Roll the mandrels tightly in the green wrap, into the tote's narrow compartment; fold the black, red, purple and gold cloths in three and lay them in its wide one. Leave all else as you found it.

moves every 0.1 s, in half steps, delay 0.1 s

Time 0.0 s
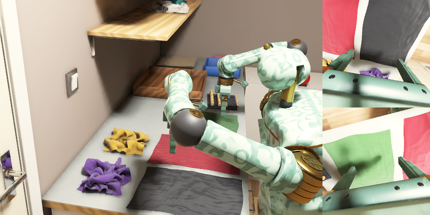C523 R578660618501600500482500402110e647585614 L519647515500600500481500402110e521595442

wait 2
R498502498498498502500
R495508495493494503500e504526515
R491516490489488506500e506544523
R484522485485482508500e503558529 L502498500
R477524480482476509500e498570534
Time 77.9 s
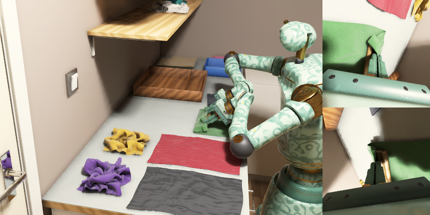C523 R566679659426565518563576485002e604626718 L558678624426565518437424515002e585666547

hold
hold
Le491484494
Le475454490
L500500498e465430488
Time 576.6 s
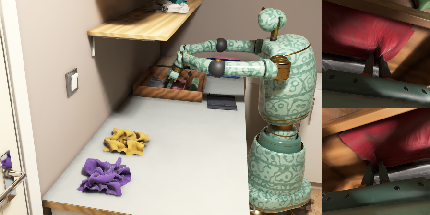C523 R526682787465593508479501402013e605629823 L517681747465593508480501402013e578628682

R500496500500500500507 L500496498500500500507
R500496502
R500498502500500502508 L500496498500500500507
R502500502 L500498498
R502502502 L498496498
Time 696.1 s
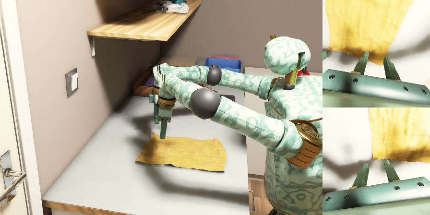C523 R502665597491600502504502400040e566623636 L507659555493600501490500401040e537597486

R507498497497528504500 L446514497501512504500
R507498497498522502500 L459512501499510504500
R507498497498516502500 L469510501499506504500
hold
R502498500500502500500 L496500499
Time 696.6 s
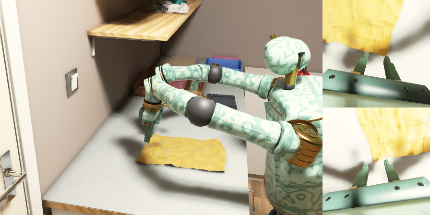C523 R503665596490599502482500402040e567621637 L494663554491600502480500402040e535605490

L500498500
hold
R500502498 L502500500
R494510497498500498500 L495510495500502498500
R489522494 L486524490
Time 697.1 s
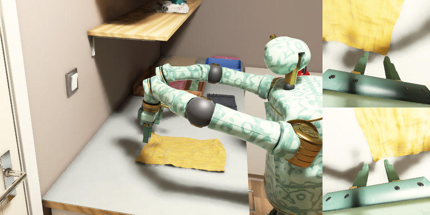C523 R504665596490599502479500402040e567621637 L493664554490599502479500402040e535605490

R483534491499500496500 L480536487501502496500
R483538493499500494500 L480542489501502496500
R485540493499500496500 L483542491499502496500
R489540494498500498500 L487542492499502496500
R493540495498500498500 L491542494
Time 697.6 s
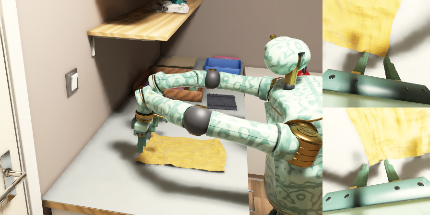C523 R499675594494600501479499402040e564626632 L488674552495600502478501403040e533612491

R494540497498500498500 L494540497500500498500
R496536497500500498500 L498532500
R498528500500500498500 L500526500
R500514500 L500514500500500500500
R502506500
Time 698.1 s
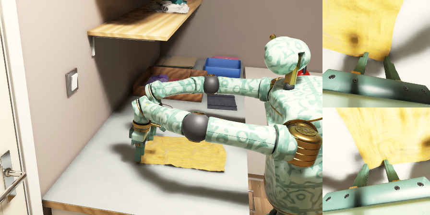C523 R498684594496600500479499402040e562631629 L486683551496600502477502403040e533619492

hold
hold
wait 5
R504506503
R506506501
R508504501
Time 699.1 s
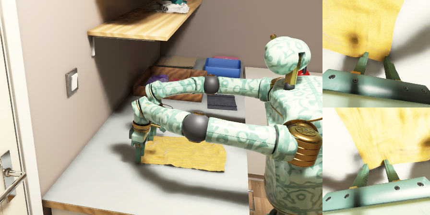C523 R498684593496600499479498402041e562632629 L486683551496600502477502403040e533620493

R508506503
R506504503
R504504501
hold
R502502500 L500498498
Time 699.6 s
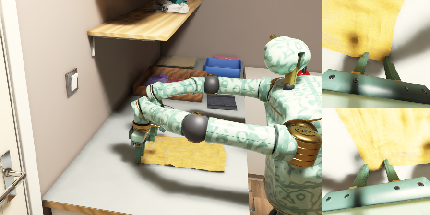C523 R499685594497600500479499402040e563632630 L486683551496600502477502403040e533620493

R502504500
R500506500
R500506500
R502508500
hold
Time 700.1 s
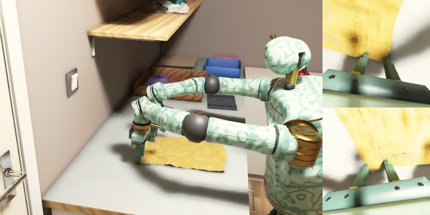C523 R499686594496600500479499402040e563632630 L486683551496600502477502403040e533620493

hold
L500502500
R500506500 L500504500
L500506502
L500506502
L500506500
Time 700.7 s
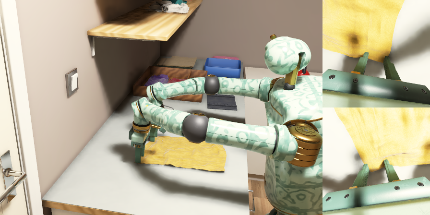C523 R499686594496600500479499402040e563632630 L486684551496600502477501403040e533620493

L500508500
hold
hold
R500508500500500500497 L500508500500500498497
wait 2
L502508502500500500500
